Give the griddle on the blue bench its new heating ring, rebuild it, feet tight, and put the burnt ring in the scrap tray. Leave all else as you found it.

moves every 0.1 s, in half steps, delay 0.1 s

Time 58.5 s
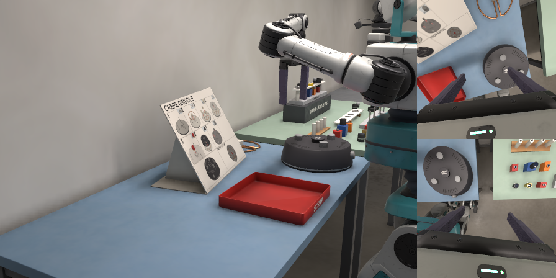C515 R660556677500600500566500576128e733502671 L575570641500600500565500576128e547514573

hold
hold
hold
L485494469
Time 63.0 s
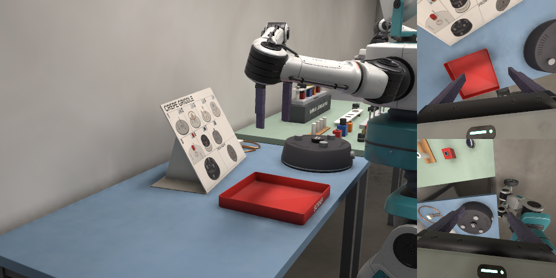C515 R652571679478595479565498424128e737532680 L549577583500600500566500575128e533525511

R468518486477558489500
R466520486478556486500e470530523 Le502500499
R465518484480556484500e470522523
R464514483480556484500e469518521
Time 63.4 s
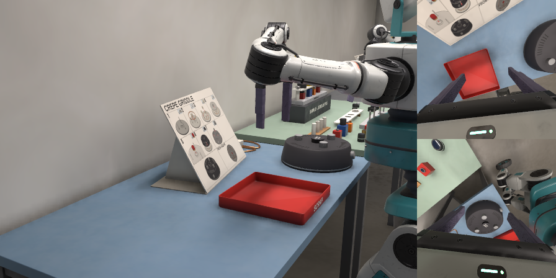C515 R645576676476593473525479405128e731539684 L549577583500600500566500576128e533525512

R466516480479556482500e465520520
R464516481483554481500e463518521
R463514479485554480500e458512521
R465512478485554480500e458506519
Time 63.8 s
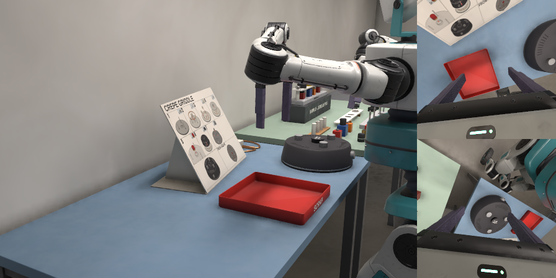C515 R637579672477592470481465408128e723544689 L549577583500600500566500575128e533525512

R467512477486552477500e458504519
R469512479490550478500e455500517
R470512481492550477500e459496516
R472510480493550479500e458496514
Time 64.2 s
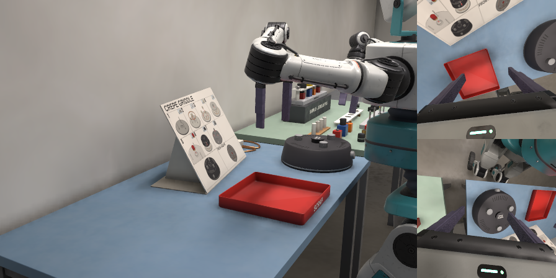C515 R630582667480593469442464427128e714545693 L549577583500600500566500575128e533525511

R473508482495548479500e458492514
R477508482497546478500e458486512
R478508484499546479500e457484510
R480508486502546482500e465480508
